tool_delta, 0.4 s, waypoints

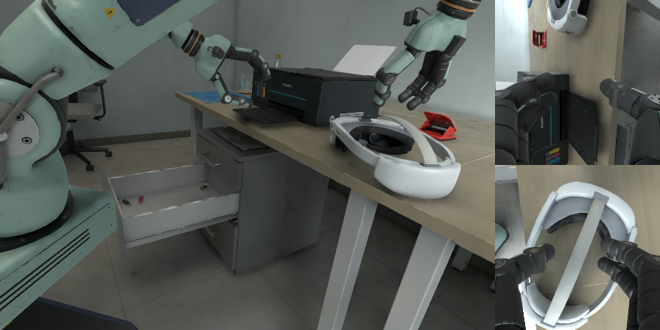R 337 77 630, -12 91 39, 93 -3 37, 62, tips 0 -43 176, 15 41 178, -15 41 178. L 25 98 787, 82 52 22, -42 83 -37, 62, tips 0 43 177, 15 -41 178, -15 -41 178. Camera 673, 3 38 92, 100 -7 0

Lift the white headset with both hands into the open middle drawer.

R465546495487485520501t500500500i500500500m500500500 L634514561504497526501t500500500i500500500m500500500
